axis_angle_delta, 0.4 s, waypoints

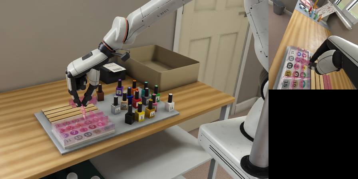R 395 544 121, 1 7 -100, 12 99 7, 0, tips 22 58 176, 24 76 178, 9 64 90, -14 60 80, -31 59 73. Camera -487 717 593, 83 -35 -43, -37 -93 4

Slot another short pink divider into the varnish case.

position: -2.2 -1.4 -0.2; rotation: -0.04 0.04 1.00 11.7; thumb: 0.2 1.6 -0.6; index: 0.3 -1.7 -0.6; middle: 0.0 -0.1 0.0; ring: 0.0 0.0 0.0; little: 0.1 -0.1 0.1
